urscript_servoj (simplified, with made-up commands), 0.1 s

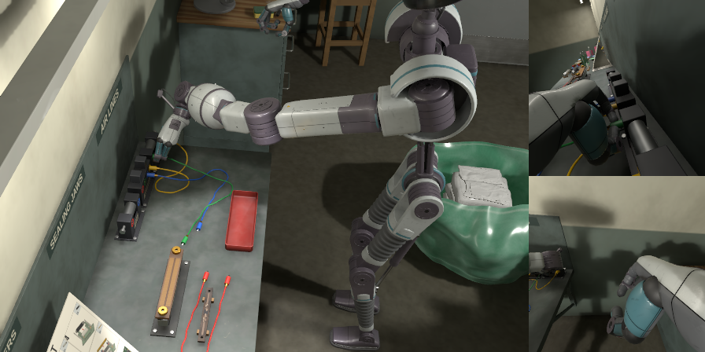R joints 53 103 -52 128 76 -35 61, 515 -425 333, 11 42 -90, 97 -25 0, 11, tips 24 36 134, 26 81 135, 9 54 93. L joints 80 -2 -97 43 37 -102 151, 847 42 58, 33 23 -92, 10 -97 -21, 0, tips 22 -46 132, 27 -72 136, 9 -55 79. Torso joints 554. Base. Camera 327 1558 1464, 7 -73 -68, -99 -14 5
right: servoj([0.9227, 1.7890, -0.9124, 2.2358, 1.3312, -0.6119, 1.0697])
right: rq_move(232)
right: set_thumb([0.024, 0.036, 0.134])
right: set_index([0.026, 0.081, 0.135])
right: set_middle([0.009, 0.054, 0.093])
left: servoj([1.3939, -0.0347, -1.6940, 0.7451, 0.6492, -1.7869, 2.6395])
left: rq_move(255)
left: set_thumb([0.022, -0.046, 0.132])
left: set_index([0.027, -0.072, 0.136])
left: set_middle([0.009, -0.055, 0.079])
set_torso([0.554])
set_base([0.000, 0.000, 0.0000])

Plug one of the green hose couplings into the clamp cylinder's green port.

right: servoj([0.9200, 1.7823, -0.9128, 2.2291, 1.3325, -0.6146, 1.0655])
right: rq_move(231)
right: set_index([0.026, 0.080, 0.136])
right: set_middle([0.009, 0.054, 0.092])
left: servoj([1.3917, -0.0471, -1.6945, 0.7210, 0.6469, -1.7744, 2.6225])
left: set_thumb([0.024, -0.053, 0.129])
left: set_index([0.029, -0.063, 0.132])
set_base([0.000, 0.000, 0.0002])
